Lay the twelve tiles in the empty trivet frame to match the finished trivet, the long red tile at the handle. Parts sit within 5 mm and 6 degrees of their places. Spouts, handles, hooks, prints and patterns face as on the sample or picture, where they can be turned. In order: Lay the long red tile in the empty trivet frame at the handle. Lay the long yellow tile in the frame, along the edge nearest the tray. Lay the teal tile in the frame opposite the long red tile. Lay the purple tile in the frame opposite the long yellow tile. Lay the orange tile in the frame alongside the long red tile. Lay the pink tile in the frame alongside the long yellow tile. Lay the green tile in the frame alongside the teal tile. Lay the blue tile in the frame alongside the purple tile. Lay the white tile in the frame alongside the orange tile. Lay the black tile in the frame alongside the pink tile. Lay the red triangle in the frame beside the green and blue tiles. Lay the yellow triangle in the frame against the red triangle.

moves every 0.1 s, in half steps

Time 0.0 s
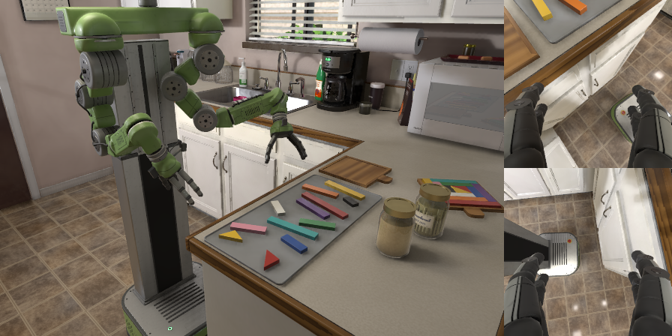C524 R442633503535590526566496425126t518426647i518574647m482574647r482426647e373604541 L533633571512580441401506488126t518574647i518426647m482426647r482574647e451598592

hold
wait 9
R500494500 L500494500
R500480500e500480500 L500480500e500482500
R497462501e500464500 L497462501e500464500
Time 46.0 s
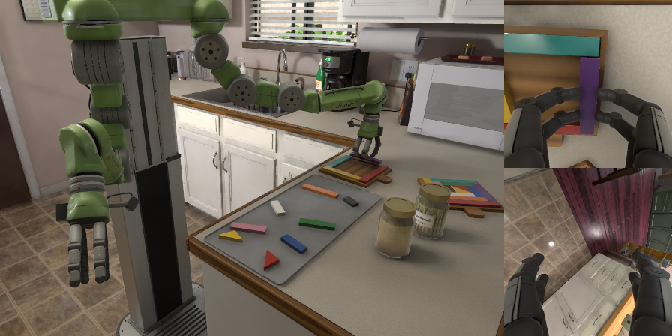C524 R428608371515579440533439428126t518426647i518574647m482574647r482426647e403599472 L610631564500600500569500573019t518518630i518483631m482483631r482517631e533570561

hold
hold
L498502499
L498508499
L498514499
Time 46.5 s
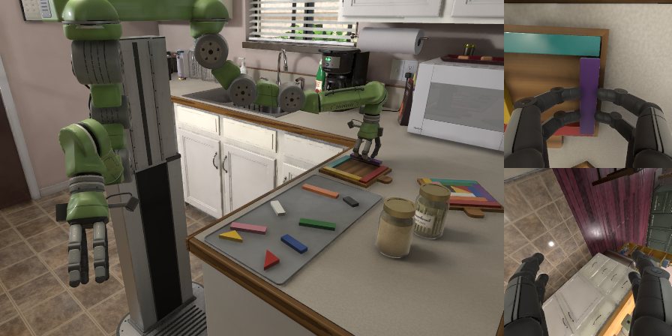C524 R428608371515579440533439428126t518426647i518574647m482574647r482426647e403599472 L610632564500600500569500573019t518518630i518483631m482483631r482517631e533570561

L497518501
L496516500
L496510500
L497502501
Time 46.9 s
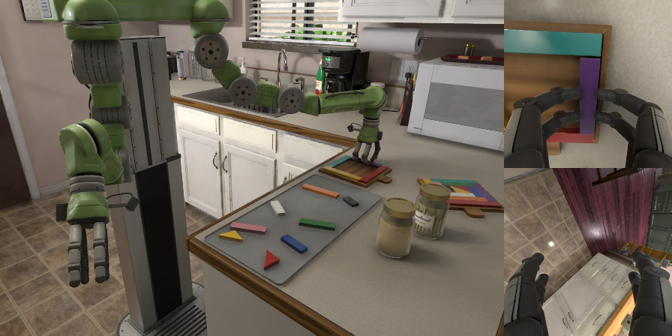C524 R428608371515579440533439428126t518426647i518574647m482574647r482426647e403599472 L610636564500600500569500573019t518518630i518483631m482483631r482517631e533572561

L498500503
Lt500494497i500511495r500486492
hold
L497496501
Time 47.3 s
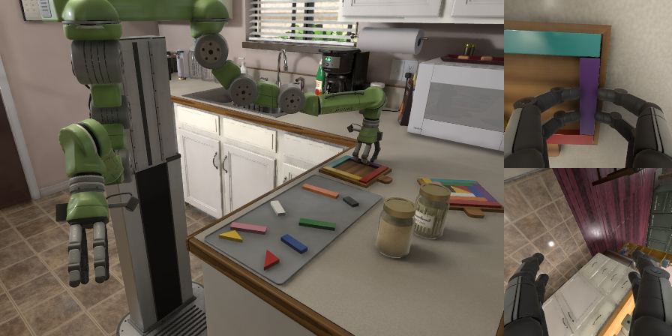C524 R428608371515579440533439428126t518426647i518574647m482574647r482426647e403599472 L610636564500600500569500573019t518518630i518483631m482483631r482517631e533572561

hold
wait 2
L497500501t500497499i500506498m500506497r500492497
Lt500501500i500501500m500501500r500499500
Li500499500m500499500r500501500
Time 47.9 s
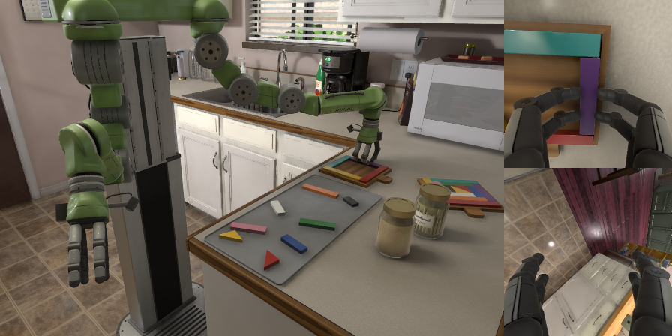C524 R428608371515579440533439428126t518426647i518574647m482574647r482426647e403599472 L610636565500600500569500573019t518518631i518483631m482483631r482517631e533572562

Lt500502500i500498500m500498500r500502500
L497492498t500503500i500497500m500497500r500503500
L495482497t500506500i500493500m500493500r500507500
L483472485t500507500i500491500m500492500r500508500
L468470471i500493499r500506499
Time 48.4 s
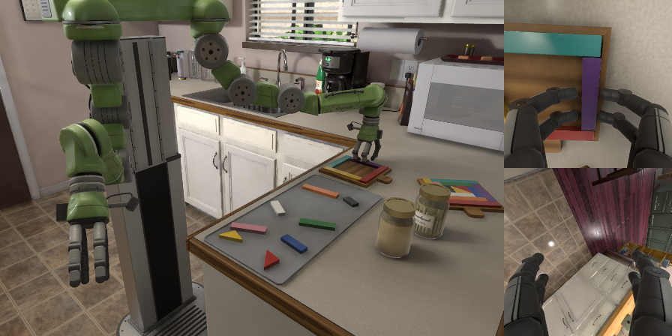C524 R428608371515579440533439428126t518426647i518574647m482574647r482426647e403599472 L609634563500600500569500573031t518524631i518477631m482477631r482523631e532572561

L451472451500498500500e456526475
L435476434500496500500e449534473
Re500504496 L427480424499494502500r500501500
L425486423499494502500
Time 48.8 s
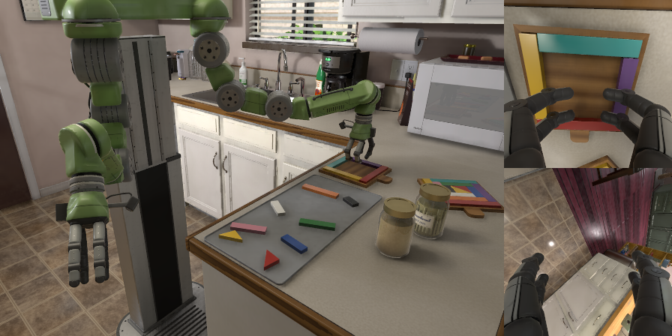C524 R428608371515579440533439428126t518426647i518574647m482574647r482426647e402599472 L598629551501600500567499574038t518527631i518473630m482473631r482526630e521578555

L425492423499494502500m500500499
L425494423499496502500
L425498423499496502500
L427500424499496502500
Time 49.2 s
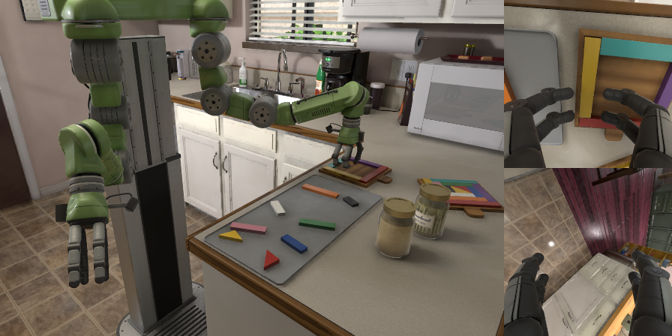C524 R428608371515579440533439428126t518426647i518574647m482574647r482426647e403600472 L582627535501600500564499576038t518527631i518473630m482474630r482527631e508581550

L425502423499494502500
L425502423499494502500
L425506423501496503500
L428508427499496502500
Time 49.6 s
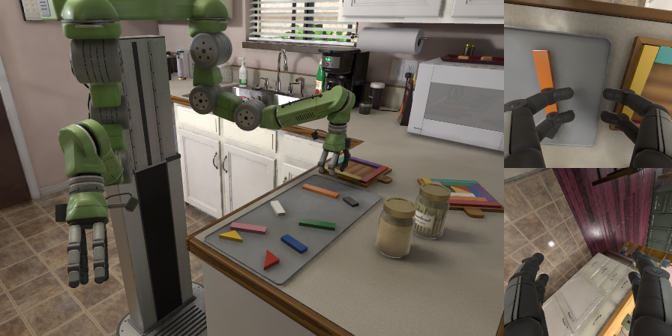C524 R428608371515579440533439428126t518426647i518574647m482574647r482426647e403600472 L567628519501600501562499579038t518527631i518473630m482474630r482527631e497583546

L437510438499496502500
L451510451499496502500
L469512467
L483512482
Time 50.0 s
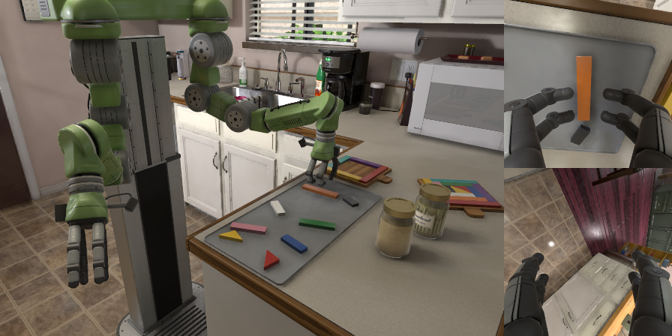C524 R428608371515579440533439428126t518426647i518574647m482574647r482426647e403600472 L557630508501600501560499580038t518527631i518473630m482474630r482527631e490583545

L491508495
hold
hold
hold
hold
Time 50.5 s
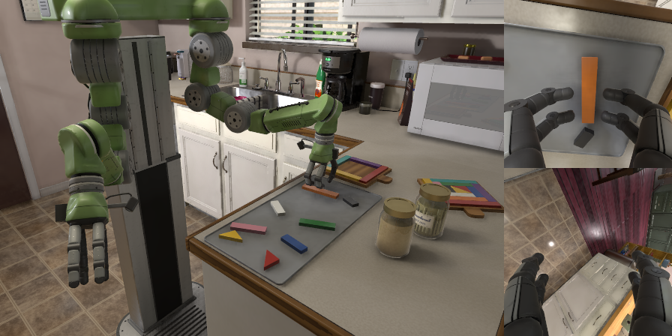C524 R428608371515579440533439428126t518426647i518574647m482574647r482426647e403600472 L556631507500600500560500580038t518527631i518473630m482474630r482527631e490584544

hold
L501500503
hold
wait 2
L498514503t500495500i500505500m500505500r500495500
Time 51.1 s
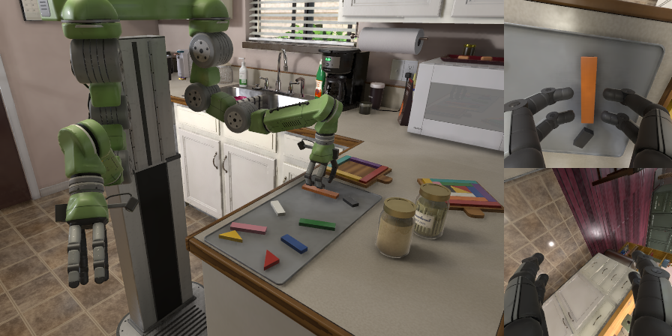C524 R428608371515579440533439428126t518426647i518574647m482574647r482426647e403600472 L556631507500600500560500580038t518527631i518473630m482474630r482527631e490584544

L498528503
L498530503t500496500i500505500m500505500r500495500
L499522502t500498500i500505500m500505500r500495500
L499512502t500498500i500505500m500505500r500495500
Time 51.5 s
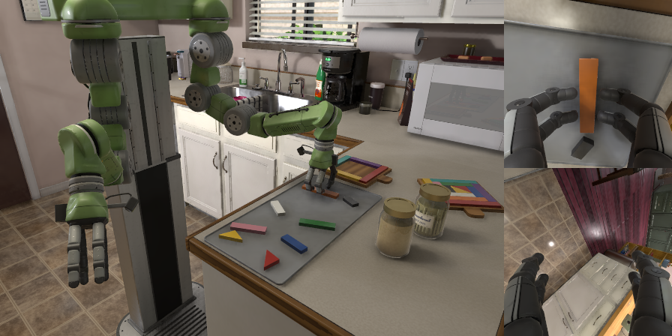C524 R428608371515579440533439428126t518426647i518574647m482574647r482426647e403600472 L556637507500600500560500580027t518522631i518479630m482479630r482521631e490587545

Lt500498500i500505500m500505500r500495500
L499500502t500497500i500505500m500505500r500495500
Lt500496500i500505500m500505500r500495500
Lt500496500i500499500m500499500r500499500
